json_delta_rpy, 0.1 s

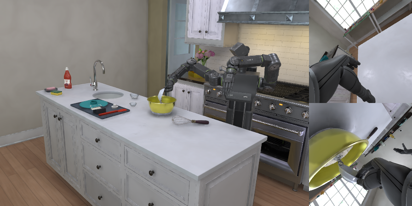R 380 -551 182, 87 -49 -10, 45 85 -27, 0, tips 9 38 103, 18 45 104, 8 50 104, -8 36 47, -18 35 43. L 571 -34 275, 0 0 -100, -100 0 0, 81, tips 13 10 103, 18 -89 104, 3 -90 105, -11 -90 102, -24 -88 86. Base. Camera 2339 239 711, -87 -39 -29, -41 91 2

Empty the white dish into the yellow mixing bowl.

{"right": {"position": {"x": 0.2, "y": 5.6, "z": -2.0}, "rotation": {"roll": -4.8, "pitch": 0.2, "yaw": 0.2}}}
